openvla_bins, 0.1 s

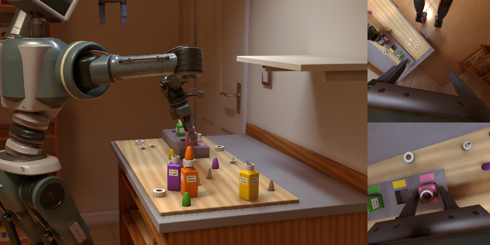R 26 45 1812, 33 91 25, 22 18 -96, 52. L -279 -398 1949, 0 98 18, -77 -12 63, 110. Base. Camera 1320, 0 -98 -18

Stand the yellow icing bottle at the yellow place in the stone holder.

129 112 123 128 128 128 144 128 128 128 128 128 128 255 128 128 128
